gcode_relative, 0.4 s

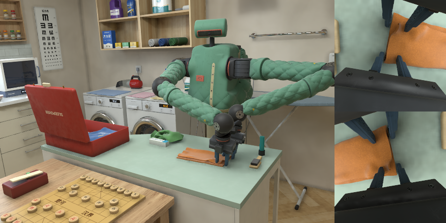R 724 383 817, -22 -14 -97, -4 99 -13, 35. L 640 379 817, 23 -12 -97, 3 -99 13, 35. Base. Camera 1869 917 1375, -79 -57 -24, -58 82 -5

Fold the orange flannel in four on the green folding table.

T1 G91 G1 X0.4 Y0.1 Z-0.2 A-0.1 B0.0 C0.0 S33.8
T2 G91 G1 X0.0 Y0.1 Z0.0 A-0.3 B0.0 C0.0 S32.4
